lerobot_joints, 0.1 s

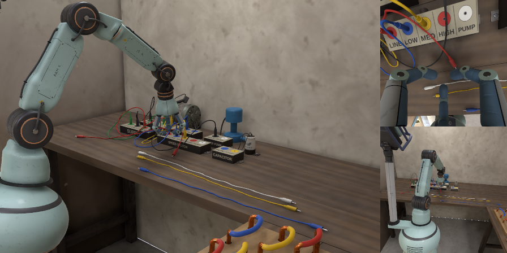R joints 15 13 104 14 43 107, 477 -100 87, 17 7 -98, -65 -74 -17, 27, tips 0 -22 132, 19 11 133, -19 11 133. Torso joints 134. Base. Camera -681 -1248 560, 72 64 -26, 67 -74 -1
{"j1.pos": 15.3, "j2.pos": 13.5, "j3.pos": 104.5, "j4.pos": 14.1, "j5.pos": 42.7, "j6.pos": 107.3, "grip.pos": 19, "thumb_x.pos": 0.0, "thumb_y.pos": -21.5, "thumb_z.pos": 132.5, "index_x.pos": 18.7, "index_y.pos": 10.8, "index_z.pos": 132.6, "middle_x.pos": -19.1, "middle_y.pos": 10.9, "middle_z.pos": 132.6, "t1.pos": 133.8, "forward.pos": 0.0, "left.pos": 0.0, "turn_left.pos": 0.0}

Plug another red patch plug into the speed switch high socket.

{"j1.pos": 15.5, "j2.pos": 14.9, "j3.pos": 105.7, "j4.pos": 14.5, "j5.pos": 40.0, "j6.pos": 106.6, "grip.pos": 19, "thumb_x.pos": 0.0, "thumb_y.pos": -21.6, "thumb_z.pos": 132.5, "index_x.pos": 19.0, "index_y.pos": 10.9, "index_z.pos": 132.7, "middle_x.pos": -18.7, "middle_y.pos": 10.5, "middle_z.pos": 133.0, "t1.pos": 133.8, "forward.pos": 0.0, "left.pos": 0.0, "turn_left.pos": 0.0}
